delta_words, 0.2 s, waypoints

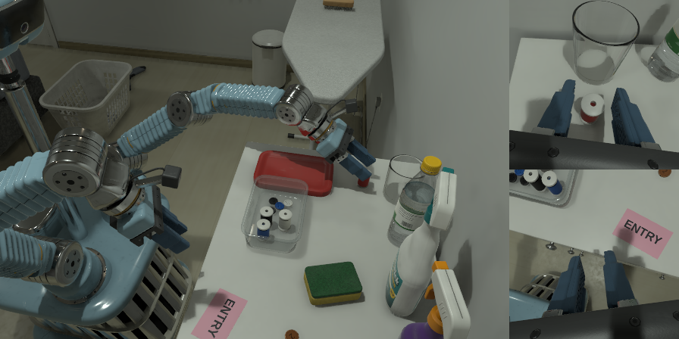R -127 544 429, 48 87 12, 24 0 -97, 25. L 263 614 693, 77 55 -32, -38 0 -92, 44. Camera 672, 0 67 74, 100 -1 0

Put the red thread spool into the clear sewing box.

R right 0 tipaway 0 L down 3 tipaway 0 close 19
